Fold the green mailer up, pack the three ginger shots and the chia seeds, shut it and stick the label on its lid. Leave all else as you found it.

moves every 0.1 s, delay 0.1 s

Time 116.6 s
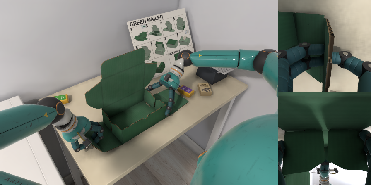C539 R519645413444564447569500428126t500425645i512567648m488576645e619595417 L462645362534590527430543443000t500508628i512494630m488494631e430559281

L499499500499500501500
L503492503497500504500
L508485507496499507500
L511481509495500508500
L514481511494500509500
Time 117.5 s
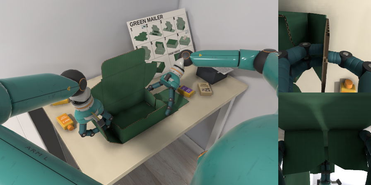C539 R519645413444564447569500428126t500425644i512567648m488576645e619594417 L468635367516598513424521438000t500509628i512494630m488494631e438547295

L520492515492500510500
L522492516493500510500
L517496512496500506500t500480486i500512491m500515489
hold
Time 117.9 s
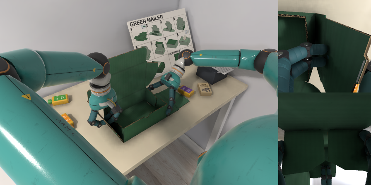C539 R520645414444564448569500427126t500425644i512567648m488577645e620594417 L474630373502600502423503437001t500514631i512496629m488496630e448541309

Lt500477483i500511493m500514491
hold
L504502503t500482488i500508495m500511493
L499503499501500499500t500493497i500503499m500504498
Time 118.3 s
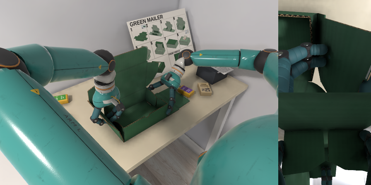C539 R520645414444564447569500428126t500425644i512567648m488577645e620594417 L475630373501600501423501437001t500514631i512496629m488496630e449541310

L494504495502500496500t500501500i500499500m500499500
L490503492503500495500t500502500i500498500m500498500
L488502491504500495500t500504500i500497500m500497500
L488501491505500494500t500504499i500495500m500495500
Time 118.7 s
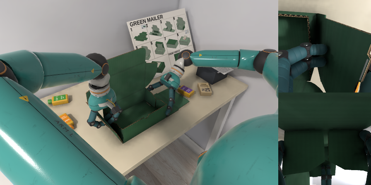C539 R519645413444564447569500428126t500425645i512567648m488577645e620595417 L473631372505600504423506437003t500515631i512495629m488495630e445542305

L487498491505500493500t500511499i500485500m500485500
L488489491505500493500t500520498i500480501m500480501
L489479492506500492500t500522501i500479501m500479501
L490473492507500491500t500511502i500486501
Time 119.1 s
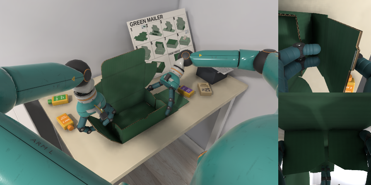C539 R519645413444564447569500428126t500425645i512567648m488577645e619595417 L467629367515598512424520438028t500528631i512482630m488482630e438544294

L489474491507500490500t500501503
L488475491507500489500t500496501
L488477492507500490500
L492486495505500494500t500496497i500499500
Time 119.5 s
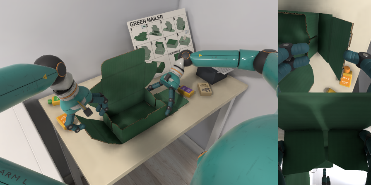C539 R519645413444564447569500428126t500425645i512567648m488576645e619595417 L463617364529593524428537441052t500538633i512469630m488468631e434545279

L497496498
Lt500497497
hold
L499502500
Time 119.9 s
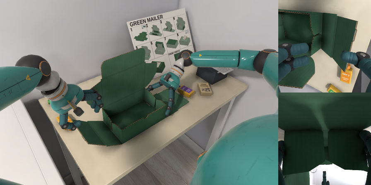C539 R519645413444564447569500428126t500425645i512567648m488576645e619595417 L461614362534590528430544443048t500534630i512468630m488468631e433546274

L496511498497500503500
L493521497495501506500
L491526497494501507500e502499512
L491527497494500508500
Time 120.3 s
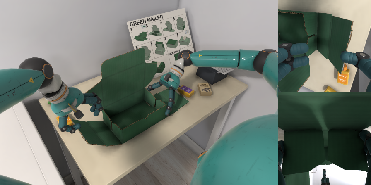C539 R519645413444564447569500428126t500425645i512567648m488576645e619595417 L460617362531592525429540442047t500533629i512468630m488468631e433547276

L495526499494500508500
L499526501494500508500
L506523505496500507500
L512518509497500505500
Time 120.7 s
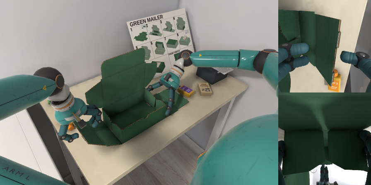C539 R519645413444564447569500428126t500425645i512567648m488576645e619595417 L457630360519597515424524439047t500533629i512468630m488468631e434547283

L515504510
L514490510500500500500
L514482510502500498500
L513482511502500498500
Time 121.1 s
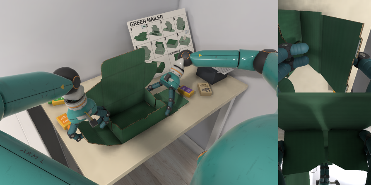C539 R519645413444564447569500428126t500425645i512567648m488576645e619595417 L463632365516598512423520439047t500533629i512468630m488468631e436547291

L514484511501500498500
L516487512501500498500
L517489513502500498500
L518490513501500498500
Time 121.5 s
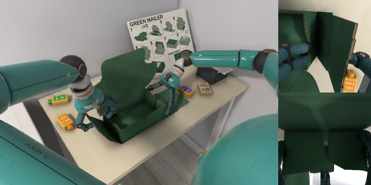C539 R519645413444564447569500428126t500425645i512567648m488576645e619595417 L469625370518597514424523439047t500533629i512468630m488468631e438545294

L518494513501500498500
L519498515
L522501517
L525505517502501498500t500492500e511499519
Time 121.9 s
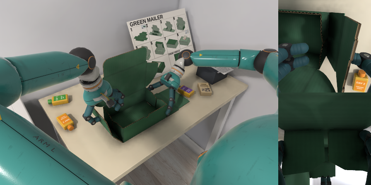C539 R520645414445565448569500428126t500425645i512568648m488577645e620594417 L475622375520597516425525439054t500540629i512468630m488468631e441544299

Ri500496502 L526509517502501498500t500486500
Ri500492503 L527513518t500480500
Ri500492503 L521517515500500500500t500482499
Ri500489503 L524520515t500486499
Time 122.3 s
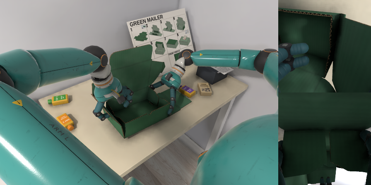C539 R521645415445565447569500428126t500426645i512569649m488580644e620594416 L482624381520597516425526439053t500538629i512468630m488468631e445544306

Ri500486504m500480508 L523517513t500486499
R499501501500500500500i500489503 L500500501500500500500t500487501i500499501m500499501
L499499499t500487502
Ri500490503
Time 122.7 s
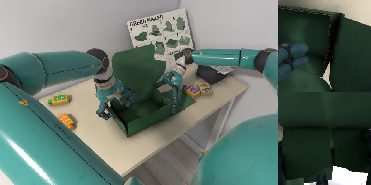C539 R523645416448565445572500431126t500428645i512571648m488584642e620594417 L483626383523596518425529440046t500531630i512468631m488468631e444546307

Ri500497501 Lt500497501
Ri500498501 Lt500500501
Ri499497501 L503502501t500502500
Ri499497501 Lt500503500
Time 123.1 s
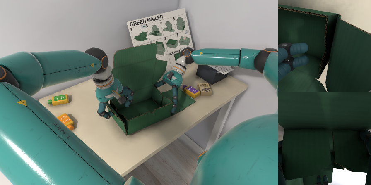C539 R523645416448566446572500430126t500428645i512568649m488583642e620594417 L482626383521596517425527440041t500526632i512467631m488467632e445545307

Ri499497501 L500502499t500504500
L497502497t500504500
L495501496t500504500
L493500496t500503499
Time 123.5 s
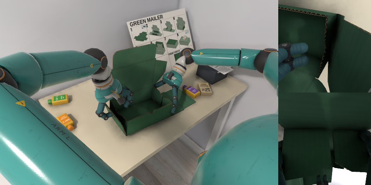C539 R523645416447566446571500430126t500428645i512568649m488583642e620594417 L481626382521596517425527440047t500531632i512467631m488467632e444545307

L489498498500504499500t500502499
Ri500496501 L485496500501508498500
Ri500496501m500480508 L484496499501508498500
L484497497502506498500
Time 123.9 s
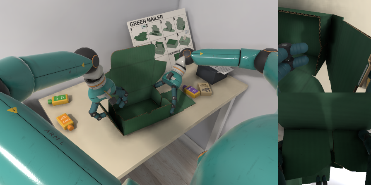C539 R522645416447566447571500429126t500428645i512566649m488582643e620594417 L477625381523596516422528444050t500534631i512467631m488467632e442547304

L484499494502503497500
Rm500481507 L485499493
Rm500484505 L491499494
R500500500 L497499498500500499500
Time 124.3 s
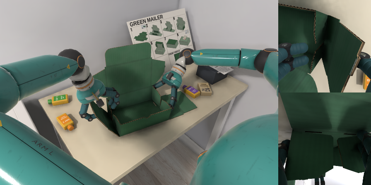C539 R522646416447566447570500429115t500434648i512564650m488568649e620594417 L470624379527595517420533449050t500534631i512467631m488467632e439549299

L500500500
hold
hold
L498501499i500499501m500499501
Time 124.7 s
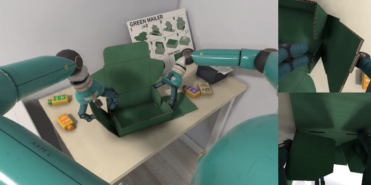C539 R522646416446566447570500429110t500436648i512564650m488562650e620594417 L470624378528594517420533450050t500534631i512467631m488467632e438550298

L490503495500504501500t500503508i500491512m500491512
L481506491499509502500t500518516i500483515m500483515
L476506489499508503500t500516513m500486511
L476504489499505503500
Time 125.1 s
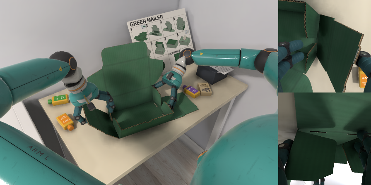C539 R522646416446566447570500429109t500437648i512564650m488562651e620594416 L465625376528595515417532455066t500540639i512457642m488457642e437551296

L479497491498503503500
L484490494498501503500
L490482497499500504500
R501500501 L495478500499501504500
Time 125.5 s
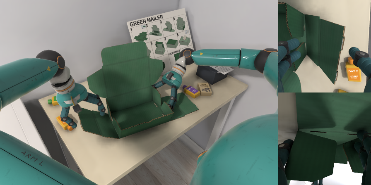C539 R522646416446566447570500429109t500437648i512564650m488562651e620594416 L456623371524596512413527458084t500551646i512450646m488450646e436551293

R505498504 L504481503500506503500
R509497507 L511487506501512503500
R511496508 L514489507501515504500
R512496507 L514490507502516504500
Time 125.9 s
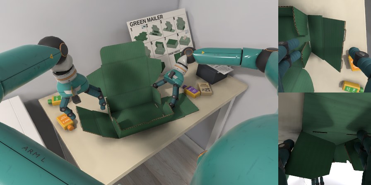C539 R525645418446566447570500429109t500437648i512563650m488562651e621593416 L458616373520597509407522469084t500551646i512450646m488450646e437547294

R512496507 L514490507502516504500
R512495507 L515491507502516503500e508493510
R512495507 L517493509502515503500
R512495505500501500500 L520497511501515503500
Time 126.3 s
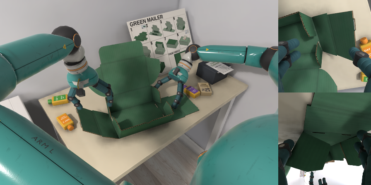C539 R530643421446566447570500429109t500437648i512563650m488562651e625591416 L464612376517598508402517493084t500551646i512450646m488450646e440545299

R512496499501507498500 L524501514501515504500
R511496493502512496500 L527505517501515503500
R510496490503514496500 L529506518501516503500
R510497490503514496500 L529507518501516503500
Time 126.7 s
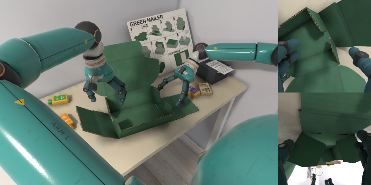C539 R535641420443569455561500421109t500437648i512563650m488562651e632586414 L475613383513599505402512516084t500551646i512450646m488450646e446544308

R510496490503514495500 L529508518501515503500
R509496490502514496500 L530508519501515503500
R505497494501509498500 L530507518501515503500
R502499498 L527507517501515503500
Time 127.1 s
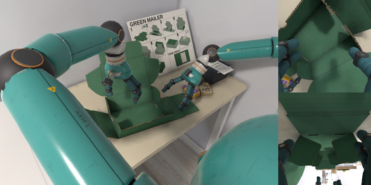C539 R539639416439574471544500410109t500437648i512563650m488562651e641577410 L487616392510599504408507539084t500551646i512450646m488450646e454547320

L516505511501509502500
hold
L500499500501500500500
hold
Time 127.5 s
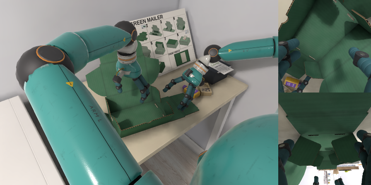C539 R539639416439574471543500410109t500437648i512563650m488562651e642575409 L493617396507600503413505549084t500551646i512450646m488450646e460549326

L500500500
hold
hold
R500499500 L499500500
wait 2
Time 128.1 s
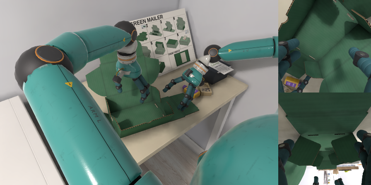C539 R539639416439574471543500410109t500437648i512563650m488562651e642575409 L493617396507600504413505549084t500551646i512450646m488450646e460548326

hold
Rt500495499i500504499m500505499
Rt500494498i500507498m500508497
Rt500488496i500516493m500517493
Rt500482492i500517491m500521489
Rt500475485i500526485m500528484
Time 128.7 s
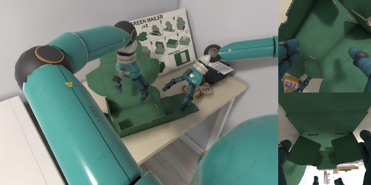C539 R539639416439574471543500410123t500430647i512570648m488570648e642575409 L493617396507600504413505549084t500551646i512450646m488450646e460548326

Rt500476484i500525484m500525484
Rt500482487
Ri500510493m500508494
Rt500495495
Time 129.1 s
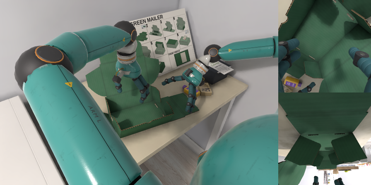C539 R539639416439574471543500410126t500403630i512598631m488599631e642575409 L493617396507600504413505549084t500551646i512450646m488450646e460548326

hold
R499501498m500502499 L500510500
R495504496499500502500 L499527499500501500500
R492505494499499503500 L498539499500502500500
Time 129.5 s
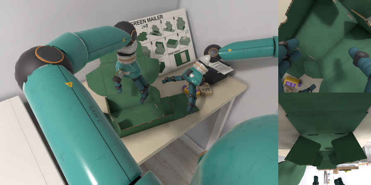C539 R539639416439574471543500410126t500398626i512603628m488602629e642575409 L493619396507600504413505549084t500551646i512450646m488450646e460549326

R492506494499499503500 L498542499500502500500e498518504
R492505493499500503500 L499542499
R492506493499500503500 L499542499500501500500
R494505495499499502500 L499535499500501500500
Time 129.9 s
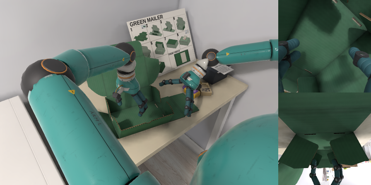C539 R536641413436571470543500410126t500398625i512603628m488603629e641578410 L492636395508600504414505551084t500551646i512450646m488450646e459557328

L500521500
L500512501
L500509500
L500510500
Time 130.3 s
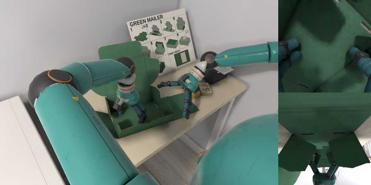C539 R534642412435569468544500410126t500398625i512603628m488603629e640580410 L492646395507600504414504551083t500551646i512450646m488450646e459563329

R499501501 L499510500
hold
L500509499
hold
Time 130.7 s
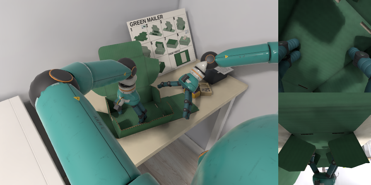C539 R534642412435569468544500410126t500398625i512603628m488603629e640580410 L492647395505600505414502551083t500550645i512450646m488450646e459563330

Lt500502500
Lt500502501
R499500501
Lt500502501
hold
L500509499498501497500
Lt500503501
R498502501499500501500
R493508499498500504500 Li500500501
R487514496497500506500
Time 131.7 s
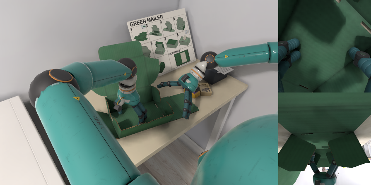C539 R534642412435569468544500410126t500398625i512603628m488603629e640581411 L492647395505600505414502551083t500551645i512450646m488450646e459563330

R486512496
R488507497 L499510500
R489504497500500501500
R490504497
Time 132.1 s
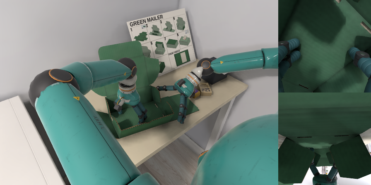C539 R529647409431564466544500410126t500398625i512603628m488603629e637587412 L492647395505600505414502551083t500551646i512450647m488450646e459563330

R490503498
R490502497
R494501499 Li500500499
R497501500
